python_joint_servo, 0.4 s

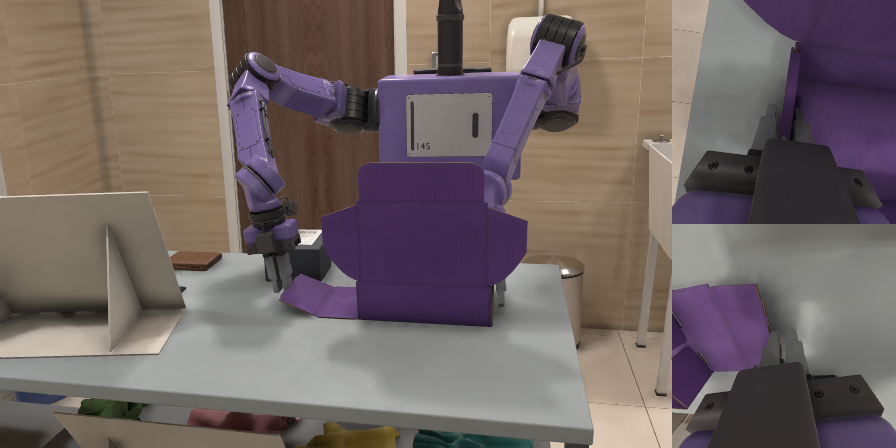R joints 121 39 29 84 -30 -62 35, 558 -302 31, 1 15 -99, -3 -99 -15, 11. L joints 127 -3 24 99 -93 -30 109, 589 94 27, 56 4 -83, -6 -99 -9, 21. Torso joints 726. Base. Camera 1769 62 493, -94 -20 -26, -19 98 -4
right.servo_j([2.107, 0.681, 0.504, 1.474, -0.529, -1.086, 0.613])
right.gripper.move(0.011)
left.servo_j([2.217, -0.056, 0.411, 1.733, -1.628, -0.529, 1.905])
left.gripper.move(0.021)
torso.move(0.726)
base.move(0.000, 0.000, 0.000)

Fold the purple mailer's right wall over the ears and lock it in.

right.servo_j([2.053, 0.781, 0.630, 1.454, -0.355, -1.109, 0.482])
right.gripper.move(0.012)
left.servo_j([2.188, -0.082, 0.398, 1.718, -1.707, -0.542, 2.005])
torso.move(0.725)
